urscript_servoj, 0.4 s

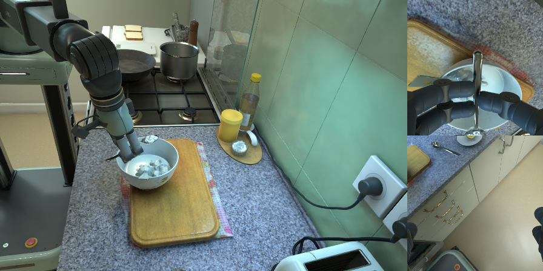R joints -5 115 28 28 -88 56, 544 -12 350, 37 50 -78, 73 -68 -10, 126, tips 0 -75 146, 12 74 147, -12 74 147. L joints 29 95 133 -11 -97 -2, 499 478 160, -12 15 -98, -87 -48 3, 1, tips 0 11 130, 12 -8 130, -12 -7 131. Torso joints 703. Camera 999 500 600, -76 24 -61, 20 97 12
servoj([-0.0878, 2.0072, 0.028, 0.4869, -1.5328, 0.9743]) # right
rq_move(0) # right
set_thumb([0.000, -0.075, 0.146]) # right
set_index([0.012, 0.074, 0.147]) # right
set_middle([-0.012, 0.074, 0.147]) # right
servoj([0.5126, 1.6569, 0.133, -0.1987, -1.6880, -0.0305]) # left
rq_move(253) # left
set_thumb([0.000, 0.011, 0.130]) # left
set_index([0.012, -0.008, 0.130]) # left
set_middle([-0.012, -0.007, 0.131]) # left
set_torso([0.703])

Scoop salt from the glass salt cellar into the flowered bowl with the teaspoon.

servoj([0.6873, 1.6630, 0.132, 0.2744, -1.7171, -0.1518]) # left
rq_move(255) # left
set_thumb([0.000, 0.007, 0.127]) # left
set_index([0.012, -0.006, 0.129]) # left
set_middle([-0.012, -0.004, 0.129]) # left
